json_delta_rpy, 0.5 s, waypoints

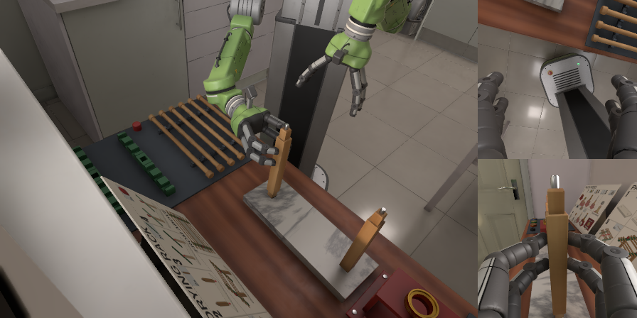R 499 25 168, 62 78 -6, 78 -62 0, 17, tips 19 -17 146, 18 16 146, -18 16 146, -18 -16 146. L 301 96 214, 7 -12 -99, -30 -95 10, 126, tips 18 74 147, 18 -74 147, -18 -74 147, -18 74 147. Base. Camera 999 81 652, -67 -19 -72, -33 94 5

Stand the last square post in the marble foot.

{"right": {"position": {"x": -1.3, "y": 0.5, "z": -12.3}, "rotation": {"roll": 0.0, "pitch": 0.0, "yaw": -0.5}, "grip": 0.02, "thumb": {"thumb_x": -0.1, "thumb_y": 25.7, "thumb_z": -13.2}, "index": {"index_x": 0.0, "index_y": -35.4, "index_z": -19.7}, "middle": {"middle_x": 0.0, "middle_y": -35.1, "middle_z": -19.0}, "ring": {"ring_x": 0.0, "ring_y": 35.2, "ring_z": -20.4}}, "left": {"position": {"x": -0.9, "y": -0.1, "z": 0.3}}, "base": {"forward": 0.0, "left": 0.4, "turn_left": 0.0}}
